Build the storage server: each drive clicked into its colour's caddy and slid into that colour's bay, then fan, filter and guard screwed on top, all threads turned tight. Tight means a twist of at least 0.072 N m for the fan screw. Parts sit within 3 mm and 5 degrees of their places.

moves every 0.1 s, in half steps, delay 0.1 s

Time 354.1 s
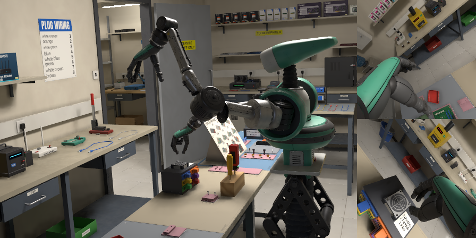C510 R495640803493600504400493504017t515531624i523562626m506562626r490540566l479539560e605583819 L465534669500600500592500461096t515512623i521394624m504394625r487393622l472396602e519553622

R572496410499522498500e531498509
R578500403497522495500e527496508
R578508401497524495500
R578518403497524495500
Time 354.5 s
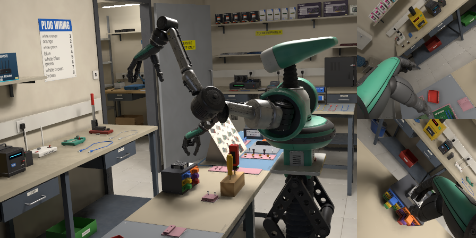C510 R511640784495600503402495521017t515531624i523562626m506562626r490540566l479539560e611583820 L466534669500600500592500461096t515512623i521394624m504394625r487393622l472396602e519553622

R573542408497524495500
R567564417497524495500
R555576431497522497500
R546576443497520497500e476542480
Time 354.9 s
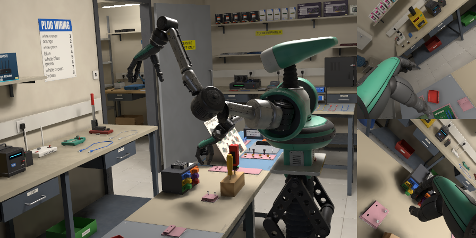C510 R526651766498600502407497538017t515531624i523562626m506562626r490540566l479539560e609591818 L466534669500600500592500461096t515512623i521394624m504394625r487393622l472396602e519553622

R537570455497516497500e478536480
R529560466499514498500
R522548474499512498500
R517536479499508498500
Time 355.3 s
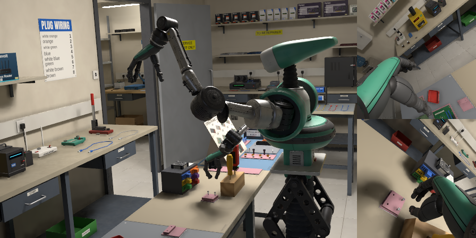C510 R532664759500600500412500548017t515531624i523562626m506562626r490540566l479539560e605598814 L465534669500600500592500461096t515512623i521394624m504394625r487393622l472396602e519553622

R509518488
R503506497
hold
hold
R502514509
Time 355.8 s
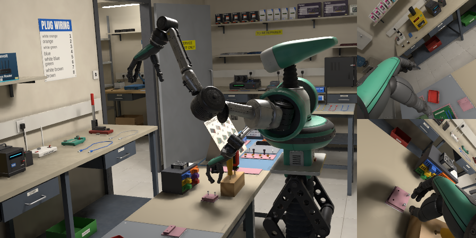C510 R533667757500600500413500549017t515531624i523562626m506562626r490540566l479539560e605600813 L465534669500600500592500461096t515512623i521394624m504394625r487393622l472396602e519553622

R504532517500502500500
R507544522
R507544522
R506542520
